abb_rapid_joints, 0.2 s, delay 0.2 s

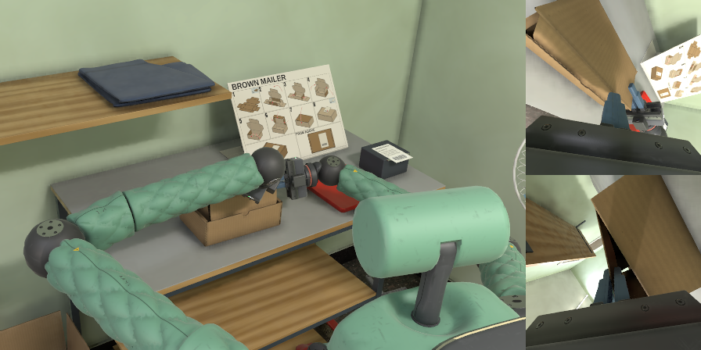R joints 65 41 -59 89 -38 49 -141, 881 -79 109, 6 99 -9, -32 -7 -95, 6. L joints 94 32 -84 114 54 -79 129, 804 -28 147, 68 -18 -71, 46 -64 61, 0. Torso joints 460. Base. Camera -506 530 972, 80 -35 -48, -38 -93 5
T_ROB_R: MoveAbsJ [64.5,41.5,-59.3,89.3,-38.1,48.6,-140.7], vmax, fine, tool0;
T_ROB_R: g_MoveTo 5.7;
T_ROB_L: MoveAbsJ [93.6,32.0,-83.8,113.7,53.8,-78.6,129.3], vmax, fine, tool0;
T_ROB_L: g_MoveTo 0.0;
Set_torso [460.0];
Set_base [0.0,0.0,0.0];

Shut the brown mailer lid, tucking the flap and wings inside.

T_ROB_R: MoveAbsJ [64.4,41.4,-59.1,89.2,-37.9,48.7,-140.8], vmax, fine, tool0;
T_ROB_R: g_MoveTo 0.0;
T_ROB_L: MoveAbsJ [93.3,34.3,-84.0,111.1,54.6,-75.4,125.4], vmax, fine, tool0;
Set_torso [458.7];
